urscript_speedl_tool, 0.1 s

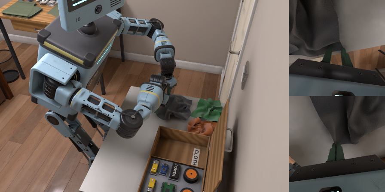R 49 1059 1000, 0 100 1, 89 1 -45, 2. L 110 1077 1165, 1 100 -1, -73 1 69, 28. Base. Camera 1096, -1 69 73, 100 2 0

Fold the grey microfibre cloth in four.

speedl(in_tool([0.000, 0.000, 0.000, 0.00, 0.00, 0.00]), a=5) # right
rq_move(255) # right
speedl(in_tool([0.000, -0.001, 0.017, 0.00, 0.00, 0.00]), a=5) # left
rq_move(190) # left
set_base([0.000, 0.000, 0.00])
